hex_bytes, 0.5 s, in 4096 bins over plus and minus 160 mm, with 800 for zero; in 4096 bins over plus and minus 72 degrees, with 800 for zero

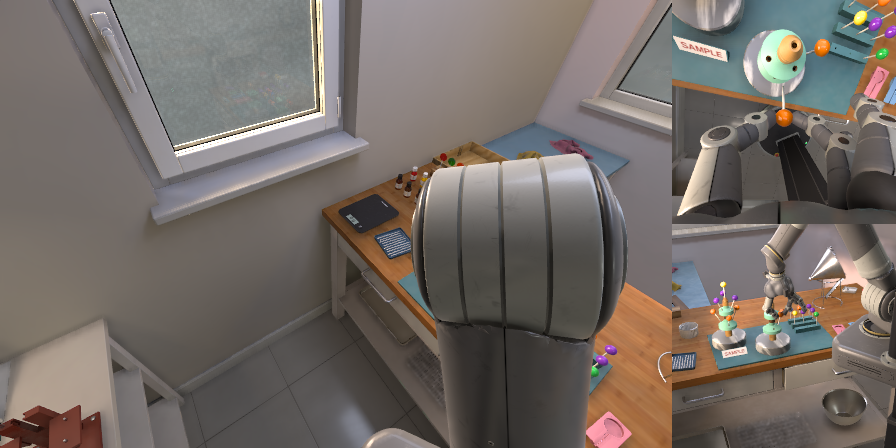R 374 659 369, 25 97 3, 69 -15 -71, 18, tips 0 -22 175, 30 95 176, 0 20 178, -30 95 176. Base. Camera 872, 0 70 71, 100 0 0

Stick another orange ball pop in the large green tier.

81A72189C7B08507ABFA1800800800800800800800800800800800800800800800
